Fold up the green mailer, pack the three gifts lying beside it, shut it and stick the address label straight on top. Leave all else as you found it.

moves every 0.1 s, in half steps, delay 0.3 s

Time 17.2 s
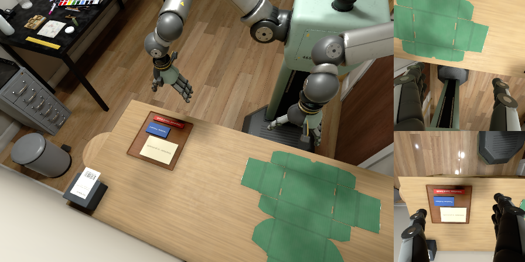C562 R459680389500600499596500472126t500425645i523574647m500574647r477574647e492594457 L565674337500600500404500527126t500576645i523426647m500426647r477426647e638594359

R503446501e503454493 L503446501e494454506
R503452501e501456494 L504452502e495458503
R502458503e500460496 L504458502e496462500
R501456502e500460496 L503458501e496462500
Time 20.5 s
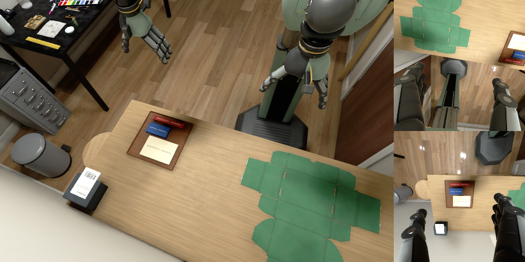C562 R440634397500600500596500472126t500425645i523574647m500574647r477574647e471548465 L546628344500600500404500528126t500576645i523426647m500426647r477426647e616548367

B496452499
B496457500
B497466500
B498475499
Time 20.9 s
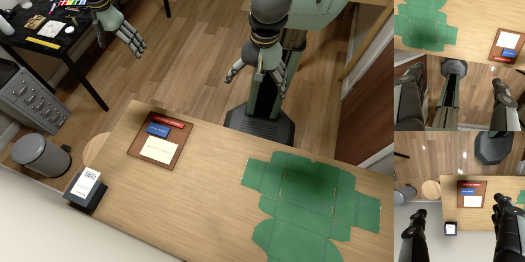C562 R418634405500600499596500472126t500425645i523574647m500574647r477574647e450548474 L524628353500600500404500528126t500576645i523426647m500426647r477426647e595548375

B499486499
hold
hold
hold
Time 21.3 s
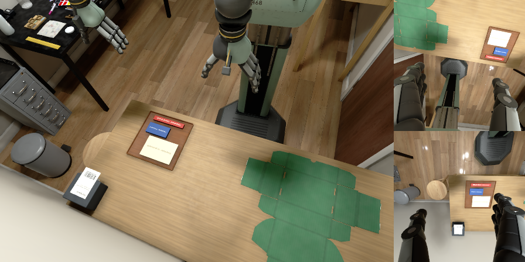C562 R405634411500600499596499472126t500425645i523574647m500574647r477574647e439548478 L511628358501600500404501528126t500576645i523426647m500426647r477426647e585548379

hold
hold
hold
hold
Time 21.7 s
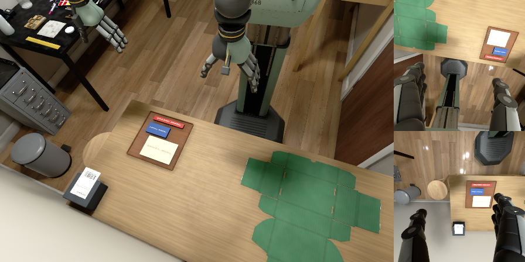C562 R406633410500600500596500472126t500425645i523574647m500574647r477574647e439548478 L512628357500600501404500528126t500576645i523426647m500426647r477426647e585548379

hold
hold
hold
E505504
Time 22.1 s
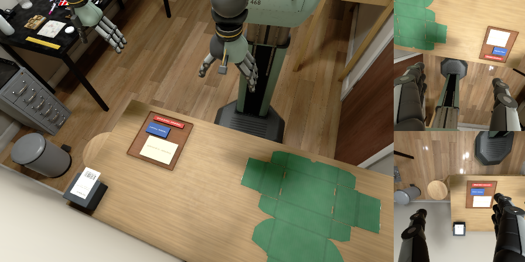C562 R404634411500600499596500471126t500425645i523574647m500574647r477574647e439548478 L510628358500600500404500528126t500576645i523426647m500426647r477426647e584548379

E524520
E548541
E563553
E555547
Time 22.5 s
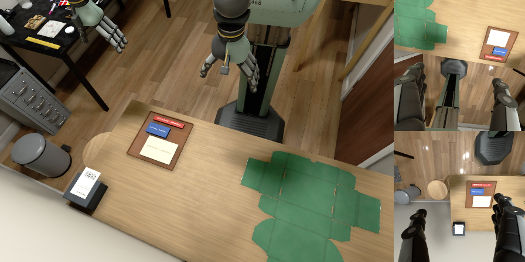C562 R405633411500600500596500472126t500425645i523574647m500574647r477574647e439548478 L511628358500600500404500528126t500576645i523426647m500426647r477426647e584548379

hold
hold
hold
hold
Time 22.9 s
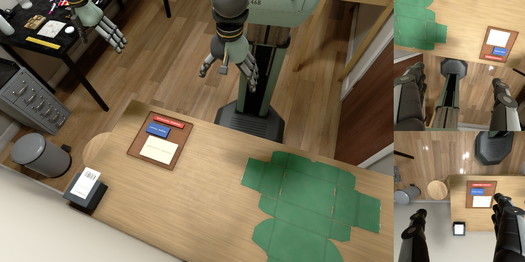C562 R405634411500600499596500472126t500425645i523574647m500574647r477574647e439548478 L511628358500600500404500528126t500576645i523426647m500426647r477426647e585548379

hold
hold
hold
Lt500502499i500498499m500498499r500498499
